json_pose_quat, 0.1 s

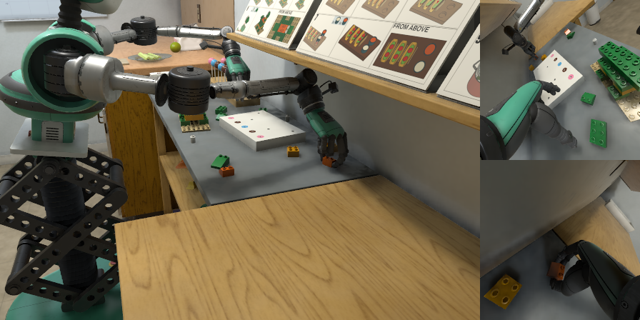R 697 -385 836, 0 -1 -100, 27 -96 1, 33, tips 15 22 125, 24 69 125, 7 71 125, -10 40 66, -21 39 60. L 590 125 904, -1 -1 -100, -1 100 -1, 96, tips 15 12 123, 24 -106 124, 6 -107 125, -10 -40 66, -22 -39 60. Base. Camera 162 -1233 1267, 29 87 -40, 95 -32 -1
{"right": {"position": [0.697, -0.385, 0.836], "rotation": [0.008, 0.991, 0.136, 0.000], "gripper": 0.033, "thumb": [0.015, 0.022, 0.125], "index": [0.024, 0.069, 0.125], "middle": [0.007, 0.071, 0.125], "ring": [-0.010, 0.040, 0.066], "little": [-0.021, 0.039, 0.060]}, "left": {"position": [0.590, 0.125, 0.904], "rotation": [0.003, 0.005, -1.000, 0.005], "gripper": 0.096, "thumb": [0.015, 0.012, 0.123], "index": [0.024, -0.106, 0.124], "middle": [0.006, -0.107, 0.125], "ring": [-0.010, -0.040, 0.066], "little": [-0.022, -0.039, 0.060]}, "base": [0.000, 0.000, 0.000]}

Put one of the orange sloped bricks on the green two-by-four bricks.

{"right": {"position": [0.697, -0.386, 0.836], "gripper": 0.023, "thumb": [0.015, 0.028, 0.125], "index": [0.024, 0.063, 0.125], "middle": [0.007, 0.066, 0.125]}, "left": {"thumb": [0.014, 0.013, 0.123], "index": [0.024, -0.107, 0.124], "little": [-0.021, -0.039, 0.060]}}
